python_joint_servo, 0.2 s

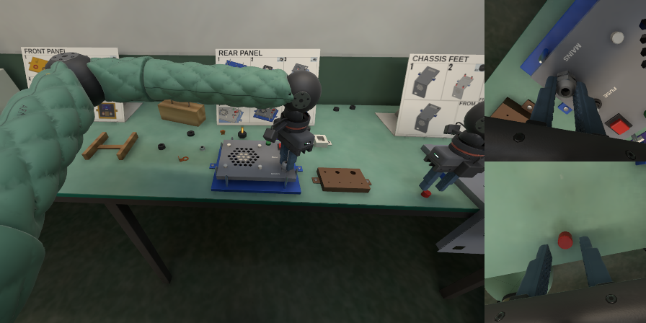R joints 107 88 -107 126 -90 90 -142, 550 -508 41, 0 0 -100, 0 -100 0, 34. L joints 96 21 -91 116 94 -88 -144, 585 -104 77, 1 0 -100, 86 50 0, 21. Torso joints 481. Base. Head 3 41. Camera 144 -1 468, 75 4 -66, 5 -100 0
right.servo_j([1.870, 1.537, -1.865, 2.199, -1.565, 1.563, -2.481])
right.gripper.move(0.034)
left.servo_j([1.670, 0.366, -1.591, 2.033, 1.646, -1.537, -2.520])
left.gripper.move(0.021)
torso.move(0.481)
base.move(0.000, 0.000, 0.000)
head.move(0.052, 0.716)

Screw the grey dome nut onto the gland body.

left.servo_j([1.670, 0.366, -1.592, 2.032, 1.647, -1.538, -2.521])
left.gripper.move(0.036)
head.move(0.054, 0.716)
